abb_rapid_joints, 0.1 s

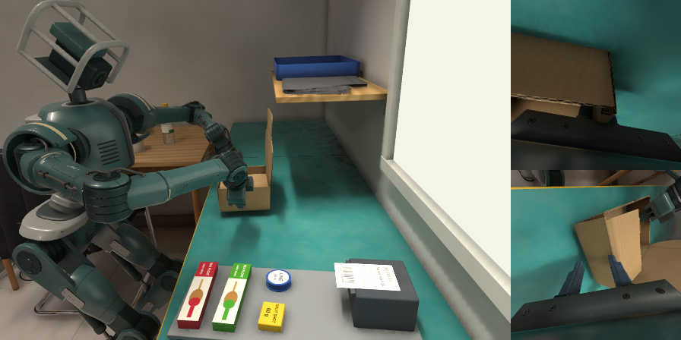R joints 87 33 -93 88 -59 55 -143, 493 -6 80, -7 68 -73, -9 72 69, 45. L joints 72 64 -83 126 54 -77 74, 449 250 20, 45 3 -89, -14 99 -4, 11. Torso joints 251. Base. Camera 707 -948 539, -16 92 -36, 99 16 -4
T_ROB_R: MoveAbsJ [87.4,33.1,-92.7,88.3,-59.4,55.0,-142.8], vmax, fine, tool0;
T_ROB_R: g_MoveTo 45.4;
T_ROB_L: MoveAbsJ [72.3,64.0,-82.7,126.0,54.0,-77.1,73.9], vmax, fine, tool0;
T_ROB_L: g_MoveTo 10.6;
Set_torso [251.1];
Set_base [0.0,0.0,0.0];

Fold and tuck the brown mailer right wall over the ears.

T_ROB_R: MoveAbsJ [91.9,26.9,-96.9,88.1,-63.7,56.1,-135.0], vmax, fine, tool0;
T_ROB_R: g_MoveTo 52.7;
T_ROB_L: MoveAbsJ [72.1,60.6,-84.1,125.7,51.3,-79.4,75.3], vmax, fine, tool0;
T_ROB_L: g_MoveTo 7.3;
Set_torso [252.6];
Set_base [0.0,0.1,0.0];
